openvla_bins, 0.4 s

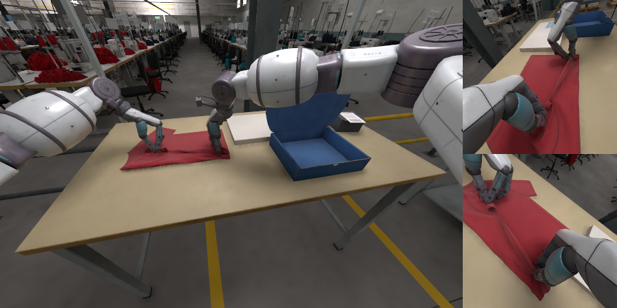R -62 -28 660, 7 95 29, -38 -25 89, 0, tips 21 48 154, 31 63 155, 6 61 154. L -329 -32 664, 8 94 34, -69 30 -66, 0, tips 19 -48 153, 31 -63 155, 7 -63 154. Base. Camera 432, 0 -77 -63

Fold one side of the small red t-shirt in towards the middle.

128 128 128 128 128 128 0 128 128 128 128 128 128 128 128 128 128 128 128 127 128 128 0 128 128 128 128 128 128 128 128 128 128 128 128
